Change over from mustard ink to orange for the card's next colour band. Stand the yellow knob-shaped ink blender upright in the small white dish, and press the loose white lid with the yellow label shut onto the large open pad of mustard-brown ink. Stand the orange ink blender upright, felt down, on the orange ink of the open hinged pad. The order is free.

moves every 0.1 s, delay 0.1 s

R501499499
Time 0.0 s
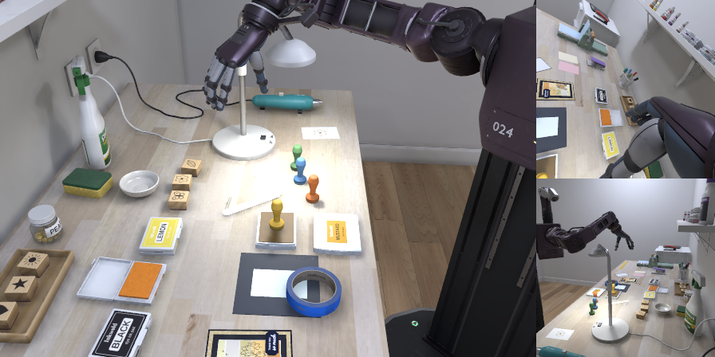C535 R485589441500600500424500436081t513490603i518589604m503590605r489590602l476588586e527570513

R501497499
R501492499e501492501
R500486499e501484501
R501479498e500479500
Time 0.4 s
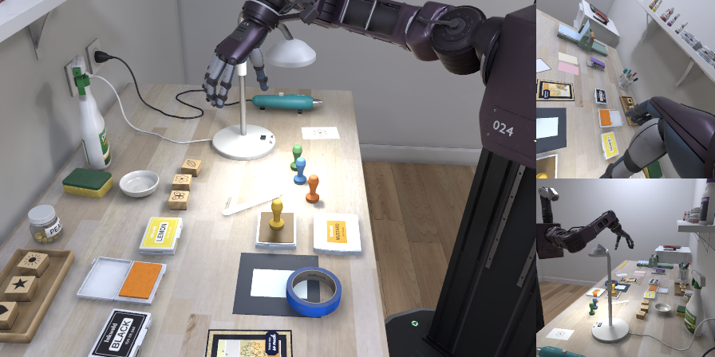C535 R485585441500600500424500436081t513490603i518589604m503590605r489590602l476588586e527568513

R501473498e498481497
R501472498e498480498
R500474499e500477500
R500477499e501476501
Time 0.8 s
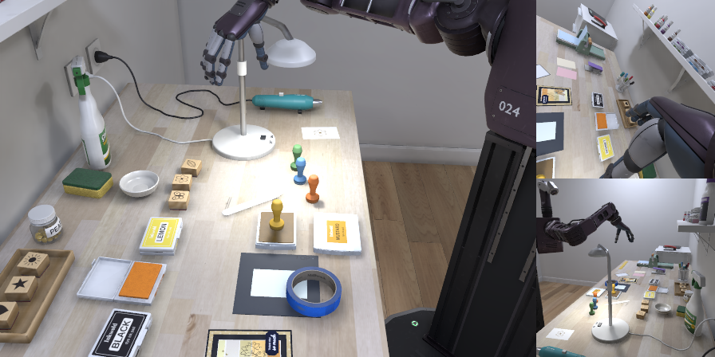C535 R485574441500600500424500436081t513490603i518589604m503590605r489590602l476588586e526560512

R501478499e501476501
R501478499e501477501
R501479499e501477501
R501477499e501477501
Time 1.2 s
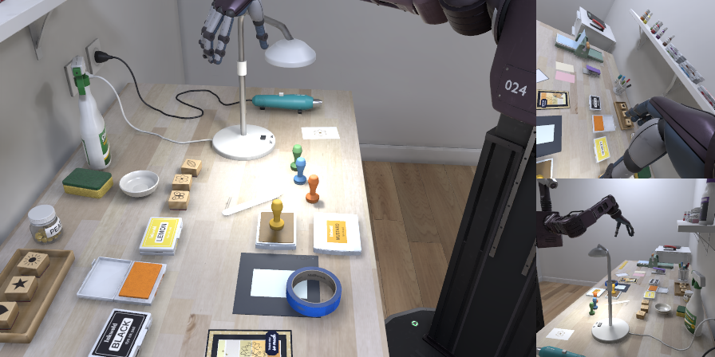C535 R485567441500600500424500436081t513490603i518589604m503590605r489590602l476588586e526551512

R501478499e501477501
R501479499e501478501
R500480499e501479501
R500482499e502478502
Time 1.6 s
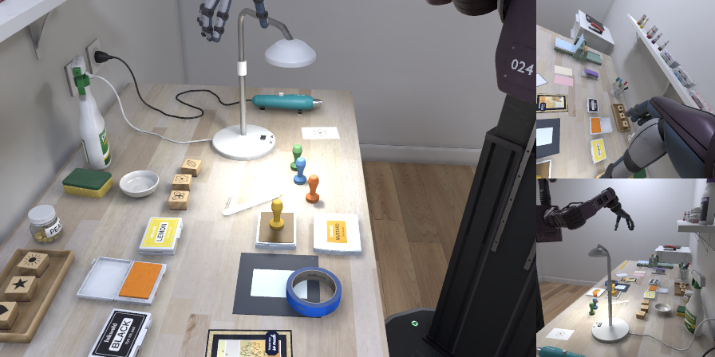C535 R485558441500600500424500436081t513490603i518589604m503590605r489590602l476588586e526542512

R501486498e504474505
hold
R501498499
hold
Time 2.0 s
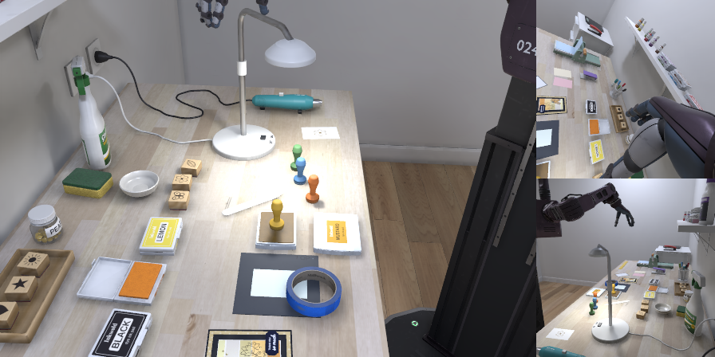C535 R485555441500600500424500435081t513490603i518589604m503590605r489590602l476588586e527536513

hold
hold
hold
R502500497
R504503492497501498500
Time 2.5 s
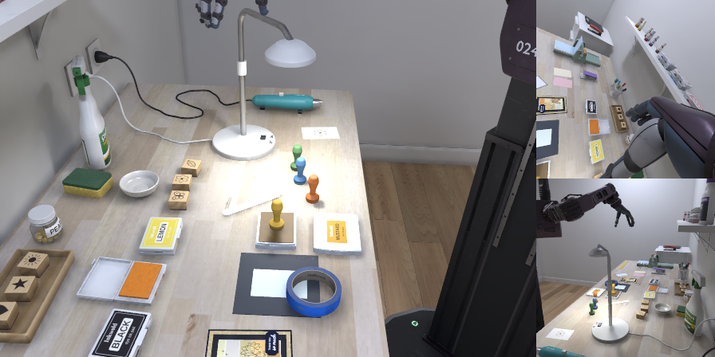C535 R485555441500600500424500436081t513490603i518589604m503590605r489590602l476588586e527536513

R508509484492502493500
R514516474487503487500
R522521465482506481500
R529525459477509473500e498510498
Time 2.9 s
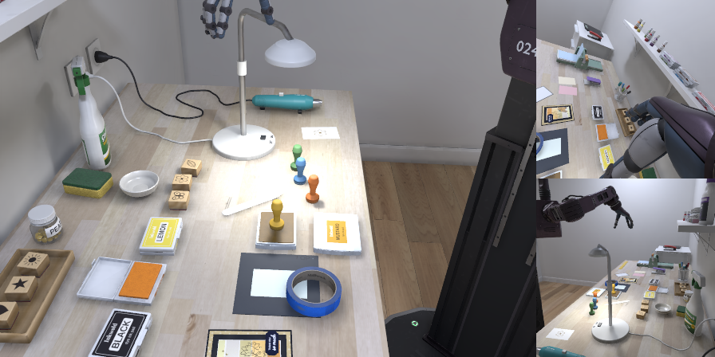C535 R489560433512598487422501438081t513490603i518589604m503590605r489590602l476588586e526538512

R537526455474513465500
R541524455472517457500
R543519457471521449500
R540515463472525442500
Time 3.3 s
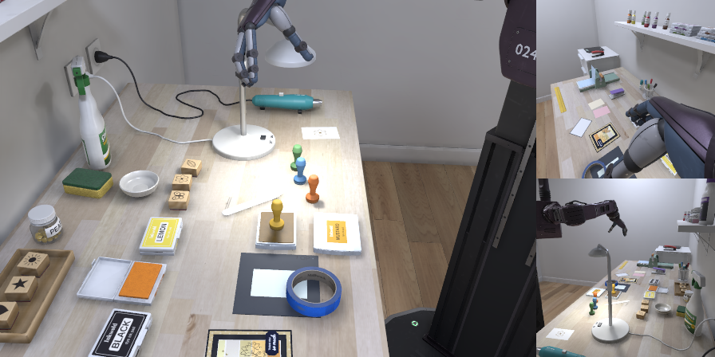C535 R507569412554562443417528452081t513490603i518589604m503590605r489590602l476588586e525543512

R534511470475528437500e505515503
R525509479478530433500e510531505
R515511488479532430500e513531506
R506514497482532431500e514522509
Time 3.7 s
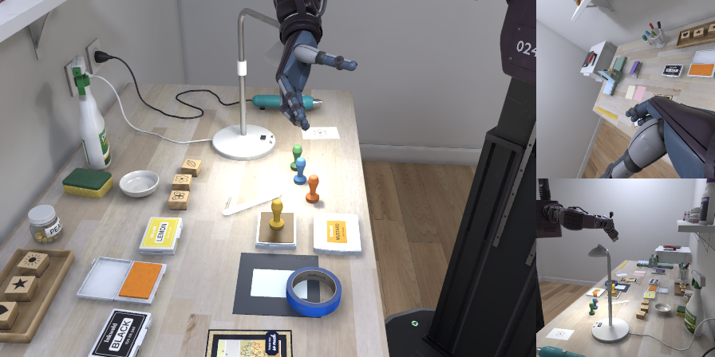C535 R517571402544486412451579463081t513490603i518589604m503590605r489590602l476588586e529552513

R499516504485531436500e513515508
R495521509488529441500
R493522513489527448500
R493522515492523458500e512507507
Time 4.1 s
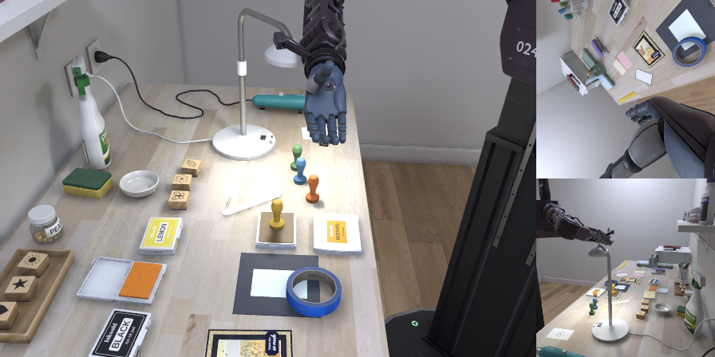C535 R513578406479456413507588454081t513490603i518589604m503590605r489590602l476588586e534557517

R495519514494518468500e509503506
R497514510496513478500
R498508505497508487500
hold
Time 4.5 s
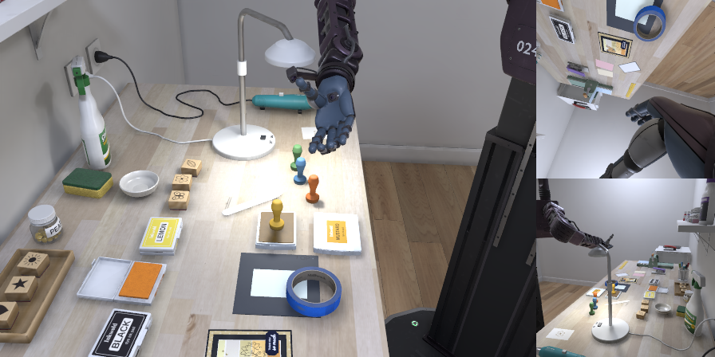C535 R510584411449462422526579445081t513490603i518589604m503590605r489590602l476588586e537558518

hold
R501500498
hold
hold
R500500499500501499500
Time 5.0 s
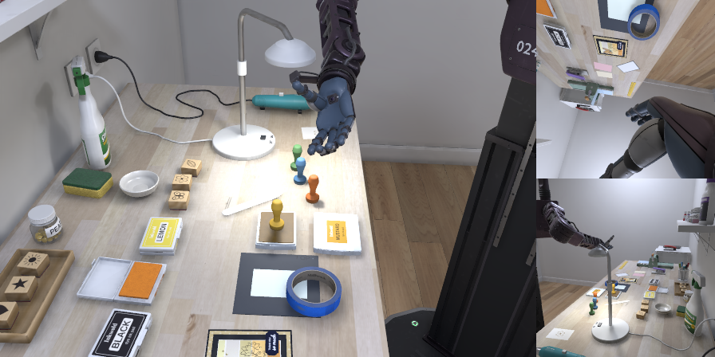C535 R510584411448463423526578444081t513490603i518589604m503590605r489590602l476588586e537559518

R497500500498503495500
R492502503494508487500
R486504507489514478500
R481508512484519470500
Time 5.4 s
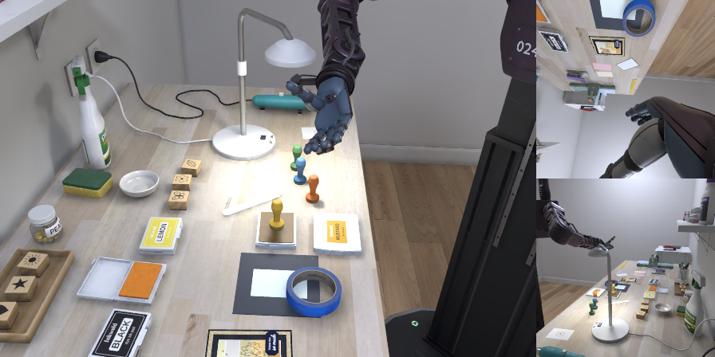C535 R505585414430468436534565432081t513490603i518589604m503590605r489590602l476588586e540562519

R478512519480523462500
R477518527475528456500
R478526535470532451500e549539503
R483534542466535448500e557540500
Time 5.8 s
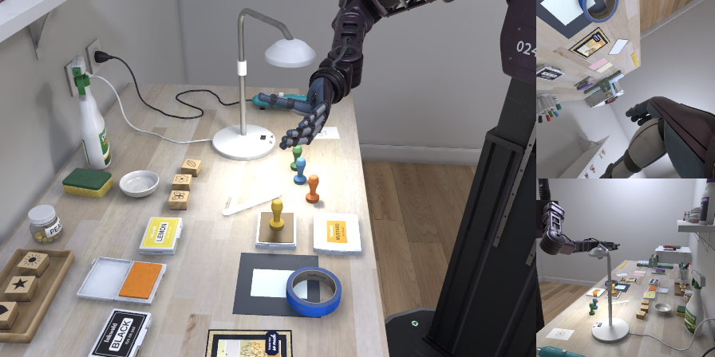C535 R496593425405500470529520406081t513490603i518589604m503590605r489590602l476588586e554576521

R490540549462537446500
R500545553459540447500
R510548555456542449500
R520548554456543452500
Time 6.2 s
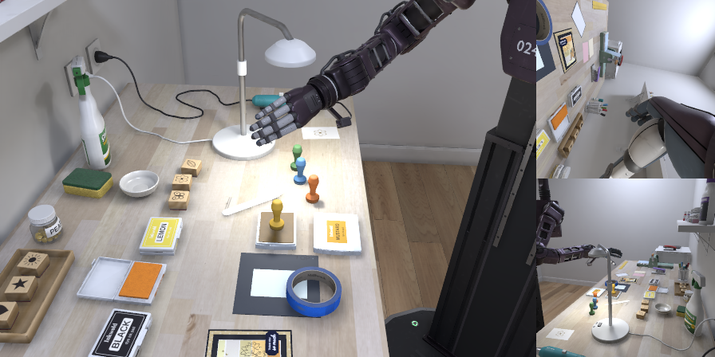C535 R497616450427569502458459419081t513490603i518589604m503590605r489590602l476588586e580588518

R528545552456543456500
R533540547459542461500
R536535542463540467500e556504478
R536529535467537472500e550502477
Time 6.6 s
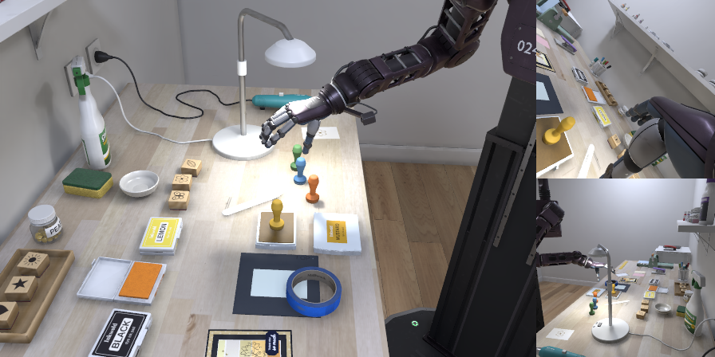C535 R510631467465593487410463476081t513490603i518589604m503590605r489590602l476588586e604591511

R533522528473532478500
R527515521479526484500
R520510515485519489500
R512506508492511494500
